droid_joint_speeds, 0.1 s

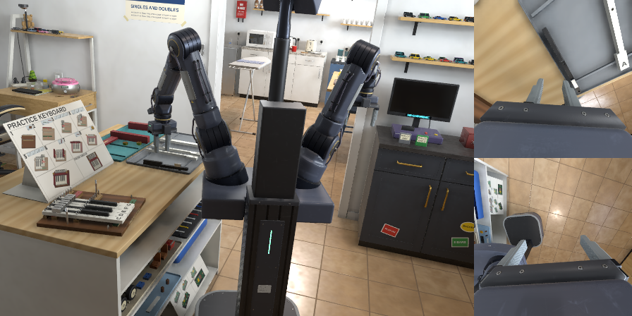R joints 32 -9 2 104 -18 75 -27, 286 -426 1108, 0 0 -100, 0 -100 0, 110. L joints 10 -1 -30 126 -24 44 11, 248 410 955, -1 1 -100, 57 -82 -2, 38. Torso joints 537. Base. Camera -1364 231 1544, 93 -8 -35, -6 -100 8

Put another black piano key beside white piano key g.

[0.00, 0.00, 0.00, 0.00, 0.00, 0.00, 0.00, 0.00, -0.46, 0.46, 0.38, -0.23, 0.02, 0.04, 1.34, 0.65, 0.000, 0.000, 0.000, 0.00]
